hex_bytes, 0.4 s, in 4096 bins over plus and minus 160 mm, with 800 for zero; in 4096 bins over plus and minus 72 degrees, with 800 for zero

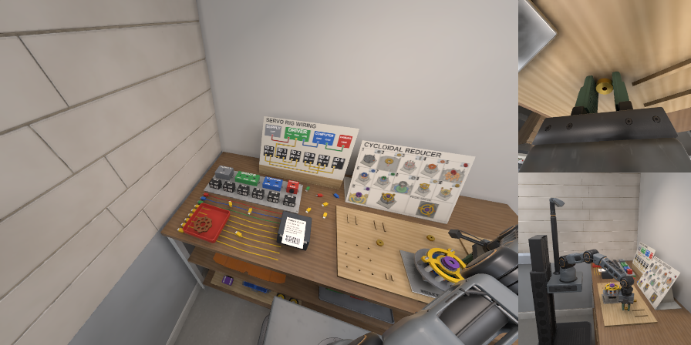R 752 673 247, 0 100 0, 62 0 78, 26. Base. Head 18 42. Camera 697, 0 67 74, 100 0 0

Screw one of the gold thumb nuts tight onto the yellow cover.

8008027C1800800800CAB800800800800800
